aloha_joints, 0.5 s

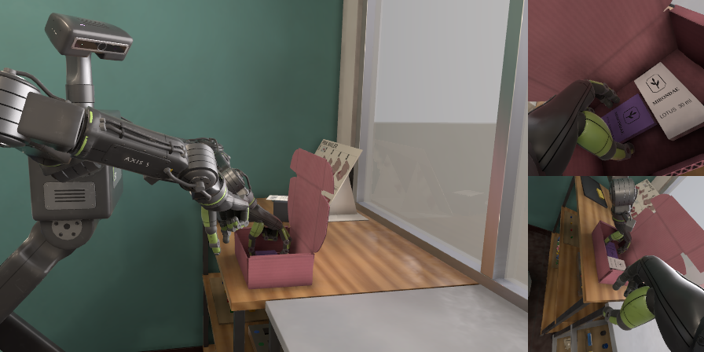R joints 22 110 -35 126 143 -38 -64, 335 -302 153, 9 15 -99, 49 86 17, 18, tips 15 24 124, 15 70 125, 6 44 75, -10 40 66, -21 39 59. L joints 78 13 -96 98 39 -83 91, 490 -36 27, 0 0 -100, -100 0 0, 70, tips 15 -4 124, 24 -90 125, 7 -90 125, -10 -40 65, -21 -40 58. Torso joints 350. Base. Camera 245 -1168 444, 20 97 -17, 98 -20 2
[1.360, 0.220, -1.672, 1.707, 0.689, -1.447, 1.595, 0.73, 0.015, -0.004, 0.124, 0.024, -0.090, 0.125, 0.007, -0.090, 0.125, -0.010, -0.040, 0.065, -0.021, -0.040, 0.058, 0.391, 1.919, -0.613, 2.192, 2.491, -0.664, -1.113, 0.19, 0.015, 0.024, 0.124, 0.015, 0.070, 0.125, 0.006, 0.044, 0.075, -0.010, 0.040, 0.066, -0.021, 0.039, 0.059, 0.350, 0.000, 0.000, 0.000]

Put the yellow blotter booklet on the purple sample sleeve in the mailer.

[1.519, 0.404, -1.534, 1.913, 0.880, -1.562, 1.506, 0.77, 0.015, -0.002, 0.125, 0.023, -0.092, 0.125, 0.007, -0.091, 0.125, -0.010, -0.040, 0.067, -0.021, -0.040, 0.059, 0.384, 1.916, -0.614, 2.194, 2.484, -0.656, -1.112, 0.18, 0.015, 0.024, 0.124, 0.015, 0.070, 0.125, 0.006, 0.044, 0.075, -0.010, 0.040, 0.066, -0.021, 0.039, 0.059, 0.353, 0.000, 0.000, 0.000]
